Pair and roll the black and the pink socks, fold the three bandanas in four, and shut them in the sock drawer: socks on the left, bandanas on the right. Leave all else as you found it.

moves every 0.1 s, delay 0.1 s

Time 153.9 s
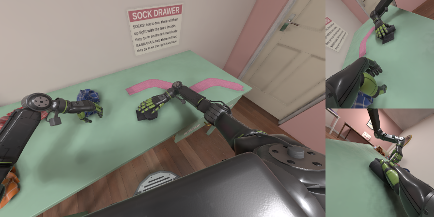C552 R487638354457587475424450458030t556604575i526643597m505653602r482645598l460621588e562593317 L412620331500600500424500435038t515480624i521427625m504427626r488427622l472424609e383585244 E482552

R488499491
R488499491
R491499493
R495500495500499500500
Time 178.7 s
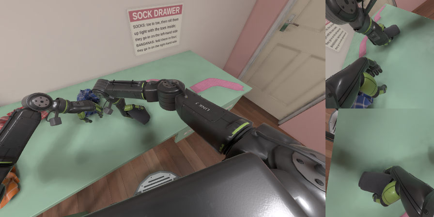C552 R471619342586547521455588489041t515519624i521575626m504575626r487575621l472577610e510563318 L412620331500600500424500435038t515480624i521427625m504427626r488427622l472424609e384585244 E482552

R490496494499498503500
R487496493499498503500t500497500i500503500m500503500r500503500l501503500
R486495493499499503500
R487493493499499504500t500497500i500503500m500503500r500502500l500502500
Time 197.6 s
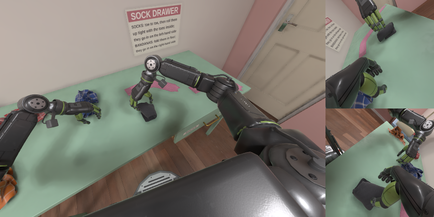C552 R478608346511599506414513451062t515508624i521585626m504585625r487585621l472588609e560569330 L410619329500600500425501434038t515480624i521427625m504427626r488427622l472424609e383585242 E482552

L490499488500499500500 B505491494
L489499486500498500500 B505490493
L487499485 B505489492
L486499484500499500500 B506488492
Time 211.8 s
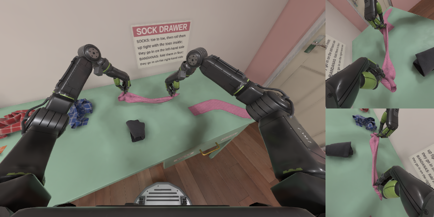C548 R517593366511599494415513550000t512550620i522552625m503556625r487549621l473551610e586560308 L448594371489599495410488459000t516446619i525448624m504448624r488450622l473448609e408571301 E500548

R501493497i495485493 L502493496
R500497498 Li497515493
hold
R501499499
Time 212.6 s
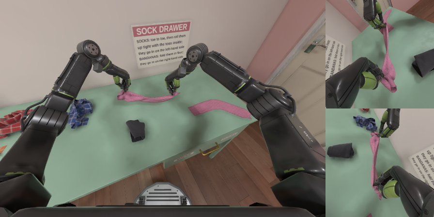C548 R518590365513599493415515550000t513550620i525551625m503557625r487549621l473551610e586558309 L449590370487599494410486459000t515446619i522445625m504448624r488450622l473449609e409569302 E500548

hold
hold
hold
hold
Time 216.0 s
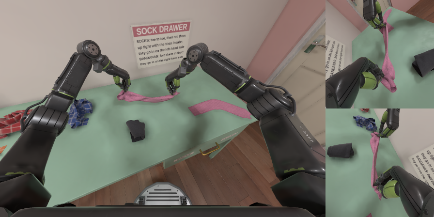C548 R518590365513599493415515550000t513550620i525551625m503557625r487549621l473551610e586558309 L449590370487599494410486459000t515446619i522445625m504448624r488450622l473449609e409569302 E500548

B504483504
B506473506
B509464508
B511456510
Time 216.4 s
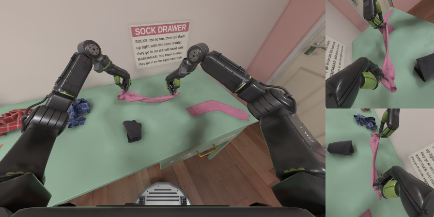C548 R519590365513599493415515550000t513550620i525551625m503557625r487549621l473551610e586558308 L450590370487599494410486459000t515446619i522445625m504448624r488450622l473449609e409569302 E500548

B513448512
B514443514
B515440514
B515437514
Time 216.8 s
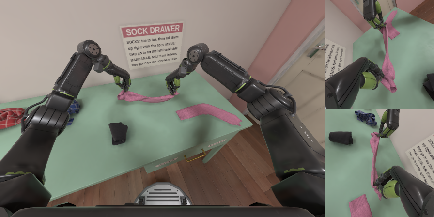C548 R518590365513599493415515550000t513550620i525551625m503557625r487549621l473551610e587558309 L449590370487599494410486459000t515446619i522445625m504448624r488450622l473449609e409569302 E500548

B516435515
B516436515
B515439515
B514443514
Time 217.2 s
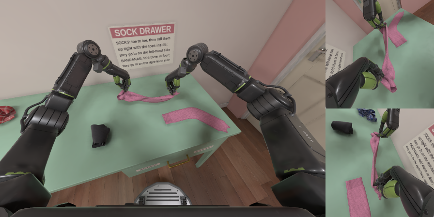C548 R518590365513599493415514550000t513550620i525550625m503557625r487549621l473551610e583558307 L449590370487599494410486459000t515446619i522445625m504448624r488450622l473449609e405569302 E500548

B513447512
B511454510
Rm501489495 B509462509
B507470507
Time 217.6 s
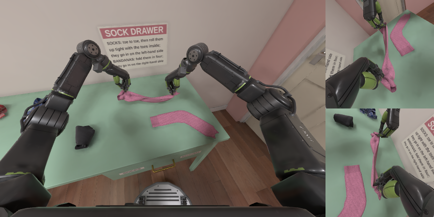C548 R517590365512599493415514550000t513550620i525550625m503557625r487549621l473551610e583558308 L449590370487599494410485459000t515446619i522445625m504448624r488450622l473449609e406569301 E500548

B505480505
B502490503
hold
hold
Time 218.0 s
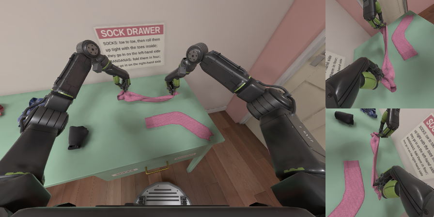C548 R517590365512599493415514550000t513550620i525551625m503557625r487549621l473551610e585558308 L448590370487599493410485459000t515446619i522445625m504448624r488450622l473449609e407569301 E500548

hold
hold
hold
hold
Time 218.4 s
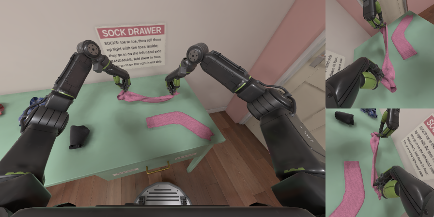C548 R518590365513599493415515550000t513550620i525551625m503557625r487549621l473551610e586558309 L449590370487599494410486459000t515446619i522445625m504448624r488450622l473449609e409569302 E500548

hold
hold
hold
hold
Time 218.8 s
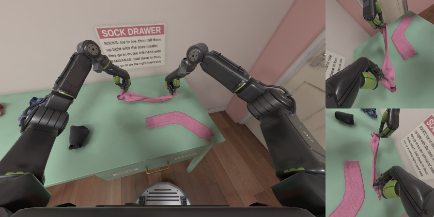C548 R518590365513599493415515550000t513550620i525551625m503557625r487549621l473551610e586558309 L449590370487599494410486459000t515446619i522445625m504448624r488450622l473449609e409569302 E500548

E492502
E470506
E445512
E431515
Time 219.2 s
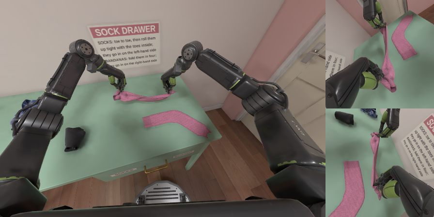C549 R513590366513599493413515547000t513550620i525551625m503557625r487549621l473551610e583558312 L444590368487599493412486456000t515446619i522445625m504448624r488450622l473449609e406569298 E498549

E440514
hold
hold
hold
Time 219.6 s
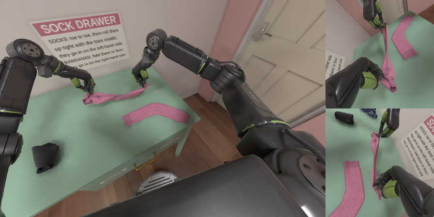C552 R477588365514599497404515523000t513550620i525551625m503557625r487549621l473551610e559557331 L410589349490599490426486434000t515446619i522445625m504448624r488450622l473449609e392568272 E483552

hold
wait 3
R505500498 L505500499
R510501497500501499500 L510501500500501501500
R517502496499502498500 L516502500499502501500
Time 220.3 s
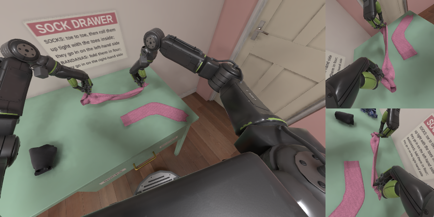C552 R476588365514599497403515522000t513550620i525551625m503557625r487549621l473551610e559557332 L409589348490599490427486433000t515446619i522445625m504448624r488450622l473449609e392568271 E482552

R522503495499502498500 L521503500499502501500
R525504495499502498500 L524504501499502501500
R525504495499502498500 L524504501499502502500
R524504494499502498500 L523504501499502502500
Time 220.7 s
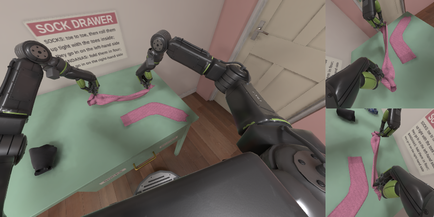C552 R485590363517598496405518525000t513550620i525551625m503557625r487549621l473551610e566558331 L418591349488599489425484436000t515446619i522445625m504448624r488450622l473449609e394569273 E482552

R524504494499502498500 L523504500499502501500
R524504495500502497500 L523503500499502501500
R524504494499502497500 L522503501500502501500
R524504494499502498500 L523504501500502501500
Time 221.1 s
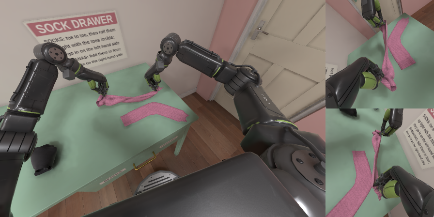C552 R496593361520598494406521527000t513550620i525551625m503557625r487549621l473551610e575559329 L427593349485598488424481439000t515446619i522445625m504448624r488450622l473449609e398571276 E482552

R524503494499502498500 L523504500499502502500
R523504494499502497500 L522504500499502502500
R523504494499502497500 L522504501499502501500
R523504495499502498500 L523504501499502501500
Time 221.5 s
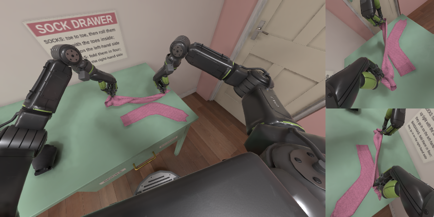C552 R506595358524597492408525530000t513550620i525551625m503557625r487549621l473551610e583560325 L437595350482598487422478441000t515446619i522445625m504448624r488450622l473449609e402572280 E482552

R524504495499502498500 L522503500499502501500
R524504494499502497500e519495491 L522504500499502501500
R523504494499502497500e517497491 L522505500499502501500
R520507493499502496500e514499492 L520507498499502502500
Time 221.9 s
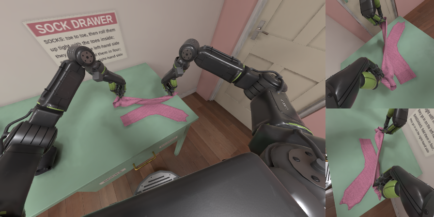C552 R517597356527596490410528532000t513550620i525551625m503557626r487549621l473551610e591559321 L447598350480597486421476444000t515446619i522445625m504448624r488450622l473449609e407573283 E482552

R516512492498502495500e509502494 L516511496499502503500
R509516490498502493500 L509517493498502503500
R502519489497502492500 L504520490498502503500
R499520486498501494500 L500521486498501503500
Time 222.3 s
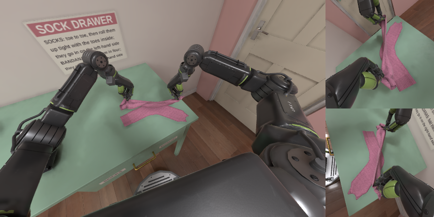C552 R524603353533593487413536534000t513550620i525551625m503557626r487549621l473551610e595560319 L454603349476596484420471447000t515446619i522445625m504448624r488450622l473449609e411575285 E482552

R499519484499500496500 L499519484
R500518483499500497500 L501518482499500502500
R500517483 L501517483
R501518483500500501500 L500518484500500499500
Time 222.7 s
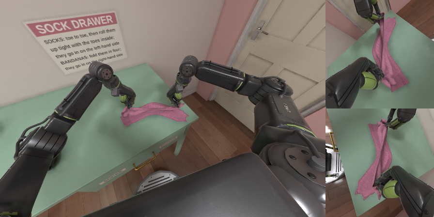C552 R524611347540590484416543534000t513550620i525551625m503557626r487549621l473551610e595563319 L454612343472594482421467449000t515446619i522445625m504448624r488450622l473449609e410580281 E482552

R501518484502500504500 L500519485502500496500
R501517487503500508500 L499517487504500494500
R501514491504500511500 L498514490505500493500
R502510495505500513500 L498510494506500491500
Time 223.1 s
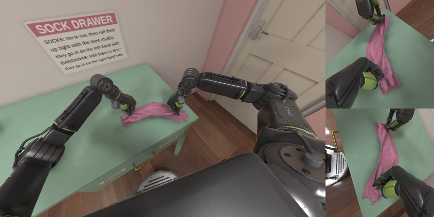C552 R525620341534593486414537535000t513550620i525551625m503557626r487549621l473551610e600567314 L455620337476596485419472448000t515447619i522445625m504448624r488450622l473449609e406587274 E482552

R502507497506500514500 L498508498506500490500
R502505498505501512500 L498506499505500492500
R501502499503500508500 L499504499503500495500
R500500500501500504500
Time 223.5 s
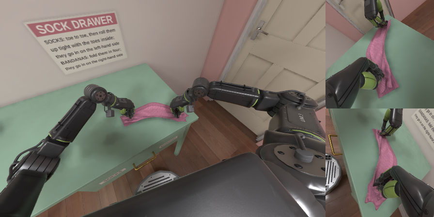C552 R525624340516598493409518537000t513550620i525551625m503557626r487549621l473551610e609567306 L454625336489599493417487446000t515447619i522445625m504448624r488450622l473449609e402593266 E482552

hold
L499499499
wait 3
R499499499
R498499498 L499500499
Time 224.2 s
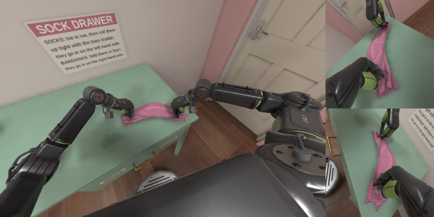C552 R525624340513599494408514537000t513550620i525551625m503557626r487549621l473551610e610567305 L454625336491599494417489446000t515447619i522445625m504448624r488450622l473449609e402593265 E482552

hold
L499499498
R499499499
L499499499
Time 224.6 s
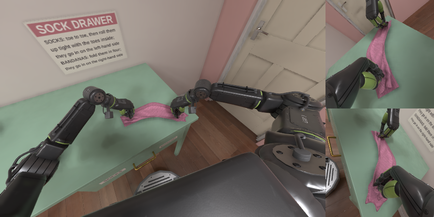C552 R525624340513599494408514537000t513550620i525551625m503557626r487549621l473551610e610567305 L454625336491599494417489446000t515447619i522445625m504448624r488450622l473449609e402593265 E482552

hold
R500498499 L500498499
R499495499500500499500 L501495499
R499490500500500498500 L502490500499500502500
R499483500499500496500 L504484500498500504500
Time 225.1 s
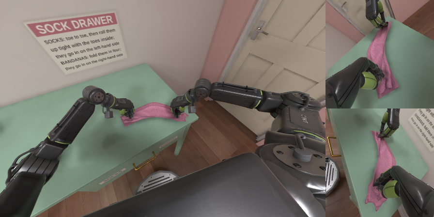C552 R524624340513599494408515537000t513550620i525551625m503557626r487549621l473551610e609567305 L454625336491599494417489446000t515447619i522445625m504448624r488450622l473449609e402593265 E482552

R499479501498500495500 L506479501497500505500
R498476502498500494500 L506476502497500505500
R498476504498500493500 L506476504497500505500
R498478508498499494500 L504478508497500504500
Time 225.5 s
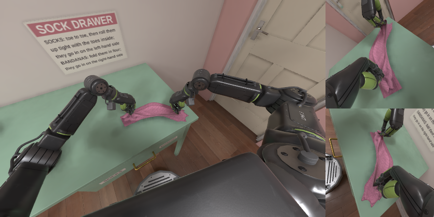C552 R524614341521597492410523537000t513550620i525551625m503557626r487549621l473551610e607565309 L457615337483598489418480447000t515447619i522445625m504448624r488450622l473449609e404588272 E482552

R498481513498499495500 L502480513498500503500
R498484517498499496500 L500484517
R497487520499500496500 L499487520500499501500
R497491521499499496500 L498490520
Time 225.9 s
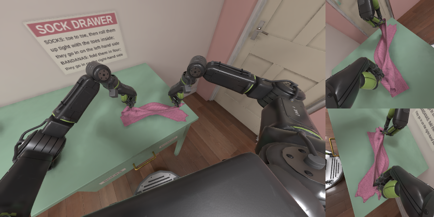C552 R524607348528595489411530535000t513550620i525551625m503557626r487549621l473551610e601563314 L457608344479597487419475447000t515447619i522445625m504448624r488450622l473449609e408581280 E482552

R497495519499499496500e485495512 L499495519499499501500
R498506513499500495500 L499506513498499503500
R499517505498500494500 L500516505498500504500
R499520494498500495500 L500519495
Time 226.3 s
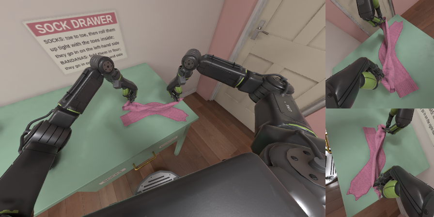C552 R524607355535593486414537534000t513551620i525551625m503557626r487549621l473551610e594561319 L457608351476596484420471447000t515447619i522445625m504448624r488450622l473449609e414576285 E482552

R499517486499501496500 L500518487500500501500
R500515481500501497500 L500515482
R501514480500501499500 L501514481e490510488
R501513480501501503500 L500514481501500498500
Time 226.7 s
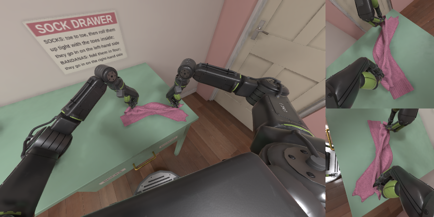C552 R524614350540590484416543533000t513551620i525551625m503557626r487549621l473551610e593564319 L458615347475595483421470447000t515447619i522445625m504448624r488450622l473449609e413581282 E482552

R502512480503500506500 L500513482503500495500
R502511483504500510500 L499511485504500494500
R502509487504500512500 L499509490505500493500
R502508493505500514500 L498509494506500491500
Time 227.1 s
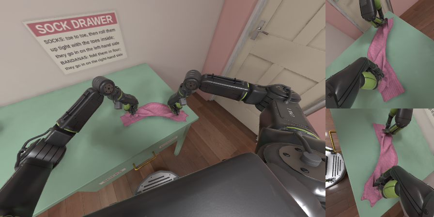C552 R524621343532594488413534535000t513551620i525551625m503557626r487549621l473551610e600567314 L458621340480597487419476446000t515447619i522445625m504448624r488450622l473449609e407587275 E482552

R502506497506500514500 L498507497506500491500
R501504499505501511500 L498505498505500493500
R501502499503501508500 L498503498503500495500
R500500499501500504500 L499501499502500497500
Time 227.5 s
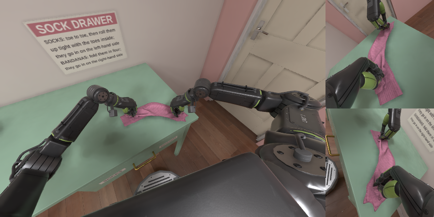C552 R524624342512599496408513538000t513551620i525551625m503557626r487549621l473551610e609567306 L458625339493600496417492444000t515447619i522445625m504448624r488450622l473449609e403593268 E482552

hold
hold
hold
hold
R500500498501500501500 L498499498
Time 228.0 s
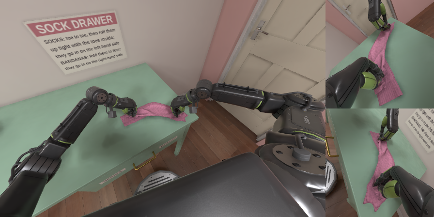C552 R524624341510599496408510538000t513551620i525551625m503557626r487549621l473551610e610566304 L458625339495600497417494444000t515447619i522445625m504448624r488450622l473449609e403593266 E482552

R500500498501500502500 L496498497500500499500
R500500498501500503500 L494498496501500498500
R500500497501500504500 L492499496501500498500
R500502497502500504500 L493502495501500498500
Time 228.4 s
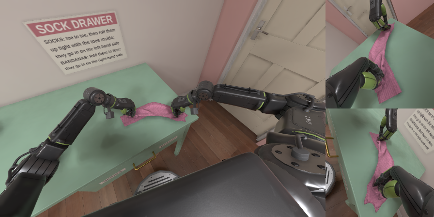C552 R524625341507600497408508538000t513551620i525551625m503557626r487549621l473551610e611566303 L456625338496600497417495444000t515447619i522445625m504448624r488450622l473449609e402594265 E482552

R501503497502500504500 L495504495502500497500
R501503497501500504500 L496504496
R500502498501500503500 L497502497501500499500
R500501499
